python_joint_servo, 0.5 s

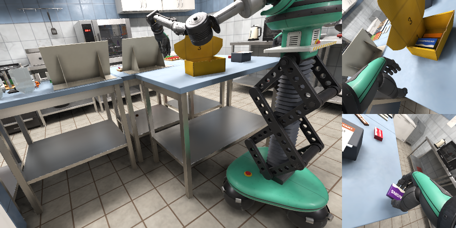R joints -36 48 43 114 42 -64 27, 346 -561 933, 1 -1 -100, 85 -52 1, 37, tips 16 18 124, 21 71 125, 4 71 125, -13 70 122, -28 67 109. L joints 44 52 -20 77 83 -82 -47, 541 366 1014, 0 -1 -100, -62 78 -1, 56, tips 15 -11 125, 21 -82 125, 4 -82 125, -13 -83 122, -28 -85 109. Torso joints 328. Base. Camera -406 992 1117, 77 -50 -40, -58 -81 -9
right.servo_j([-0.634, 0.833, 0.744, 1.981, 0.739, -1.118, 0.472])
right.gripper.move(0.037)
right.move_thumb(0.016, 0.018, 0.124)
right.move_index(0.021, 0.071, 0.125)
right.move_middle(0.004, 0.071, 0.125)
right.move_ring(-0.013, 0.070, 0.122)
right.move_little(-0.028, 0.067, 0.109)
left.servo_j([0.766, 0.911, -0.357, 1.350, 1.453, -1.430, -0.820])
left.gripper.move(0.056)
left.move_thumb(0.015, -0.011, 0.125)
left.move_index(0.021, -0.082, 0.125)
left.move_middle(0.004, -0.082, 0.125)
left.move_ring(-0.013, -0.083, 0.122)
left.move_little(-0.028, -0.085, 0.109)
torso.move(0.328)
base.move(0.000, 0.000, 0.000)

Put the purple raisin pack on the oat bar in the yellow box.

right.servo_j([-0.651, 0.833, 0.720, 2.072, 0.758, -1.123, 0.443])
right.gripper.move(0.023)
right.move_thumb(0.016, 0.031, 0.123)
right.move_index(0.021, 0.064, 0.123)
right.move_middle(0.004, 0.068, 0.124)
right.move_ring(-0.013, 0.068, 0.121)
right.move_little(-0.027, 0.067, 0.109)
left.servo_j([0.766, 0.911, -0.356, 1.348, 1.454, -1.430, -0.823])
left.move_middle(0.004, -0.083, 0.125)
